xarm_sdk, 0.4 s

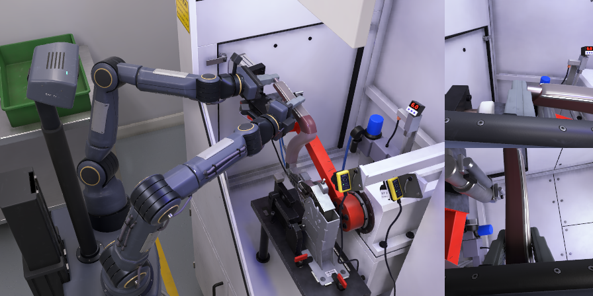R 643 -65 397, 90 43 -5, 8 -5 100, 33. L 631 73 409, 99 8 -13, 7 -100 -5, 0. Camera 34 -1039 1246, 27 69 -67, 93 -36 0
right.set_servo_cartesian([642.7, -64.9, 396.9, 92.9, -4.8, 115.3])
right.set_gripper_position(257)
left.set_servo_cartesian([630.5, 73.1, 409.0, -158.4, -82.1, -17.1])
left.set_gripper_position(0)

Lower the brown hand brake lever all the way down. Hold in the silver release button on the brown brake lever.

right.set_servo_cartesian([641.2, -63.9, 397.2, 93.3, -5.2, 115.8])
right.set_gripper_position(551)
left.set_servo_cartesian([603.1, 80.9, 416.2, -154.8, -81.5, -21.2])
